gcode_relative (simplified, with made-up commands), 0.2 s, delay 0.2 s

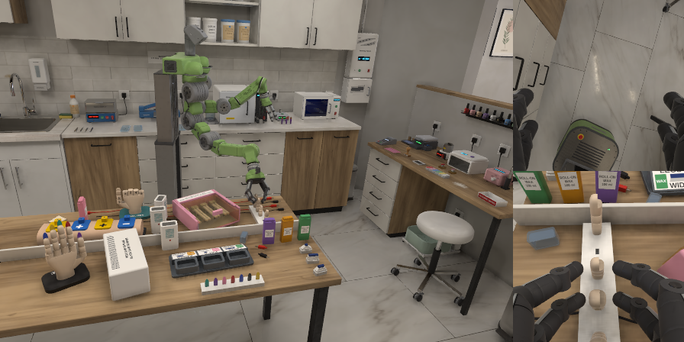R 431 -665 87, 16 -67 -72, -97 -23 0, 29, tips 19 -22 147, 18 22 147, -18 23 146, -18 -22 147. L 541 283 261, 27 2 -96, 45 -89 10, 126, tips 18 74 147, 18 -74 147, -18 -74 147, -18 74 147. Base. Camera 320 -2137 836, 6 92 -38, 100 -4 5

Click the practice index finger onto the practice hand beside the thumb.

T1 G91 G1 X0.1 Y0.0 Z-0.8 A0.0 B0.0 C0.0 S28.9
